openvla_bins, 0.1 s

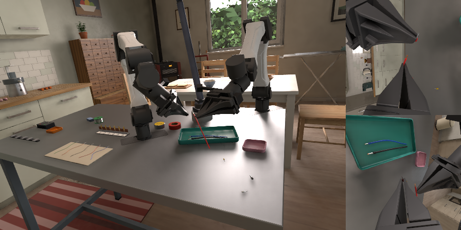R 43 -8 711, 76 62 20, 65 -70 -29, 4. L 83 1 668, -66 65 -37, 45 74 50, 2. Camera 346, -11 -95 -30

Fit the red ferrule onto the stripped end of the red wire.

129 128 127 128 129 127 0 128 128 128 128 128 128 0
